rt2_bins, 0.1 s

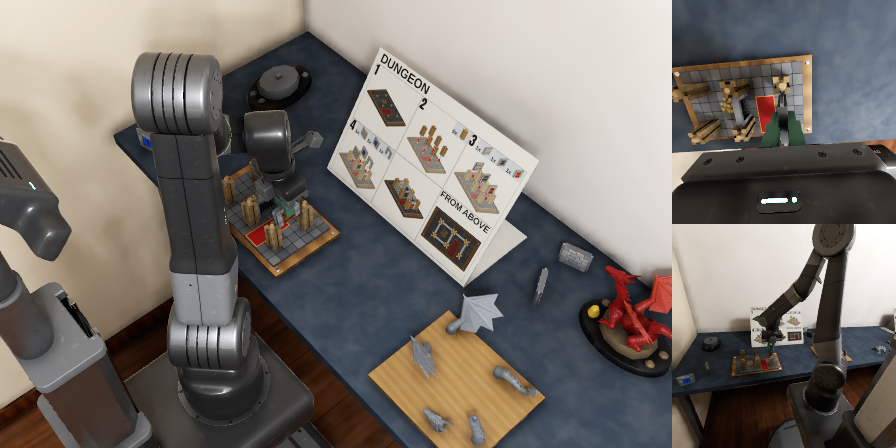R 356 181 106, 10 0 -100, -1 -100 0, 10. Base. Camera -191 -606 1271, 40 47 -79, 75 -66 -1

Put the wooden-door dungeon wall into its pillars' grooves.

0 130 128 121 128 134 128 255 128 128 128
